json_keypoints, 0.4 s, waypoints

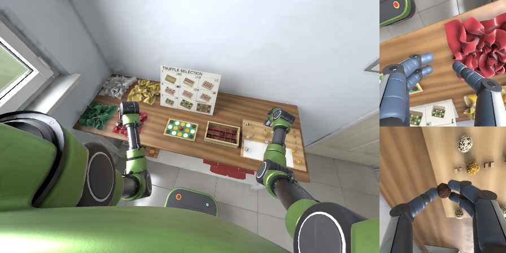R 715 -382 884, 20 -3 -98, -97 12 -21, 16, tips 0 -16 145, 12 17 147, -12 17 147. L 452 450 943, 0 0 -100, 39 92 0, 32, tips 0 25 145, 12 -24 146, -12 -24 147. Base. Camera 99 15 1709, 48 12 -87, 23 -97 0
{"right": {"points": [690.6, -378.5, 1001.6, 732.3, -384.3, 887.8, 697.8, -379.9, 880.5], "thumb": [0.0, -15.9, 145.0], "index": [11.5, 16.9, 146.5], "middle": [-11.5, 16.6, 146.6]}, "left": {"points": [451.8, 449.8, 1063.0, 461.8, 473.6, 943.0, 441.9, 426.1, 942.9], "thumb": [0.0, 25.0, 145.3], "index": [11.5, -23.6, 146.2], "middle": [-11.5, -23.7, 146.6]}, "base": [0.0, 0.0, 0.000]}

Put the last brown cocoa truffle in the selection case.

{"right": {"points": [653.1, -230.7, 1006.5, 682.8, -222.5, 890.0, 662.9, -228.0, 886.5], "thumb": [0.0, -7.8, 142.1], "index": [11.5, 11.1, 144.1], "middle": [-11.5, 10.3, 144.1]}, "left": {"points": [452.0, 450.3, 1062.6, 462.1, 474.1, 942.7, 442.1, 426.3, 942.6], "thumb": [0.0, 25.2, 145.3], "index": [11.5, -23.0, 146.2], "middle": [-11.5, -24.1, 146.7]}, "base": [-0.1, 0.1, 0.000]}
